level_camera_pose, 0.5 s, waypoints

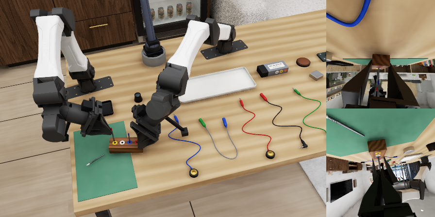R -225 796 672, 84 54 11, -15 3 99, 3. L -127 855 675, -73 67 -12, 3 -14 -99, 45. Camera 1704, -5 72 69, 100 7 0
R444699418584554511485503599003 L468714419427567488503486401045

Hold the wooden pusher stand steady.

R444700418584554511485503599000 L468714419427568488503486401044
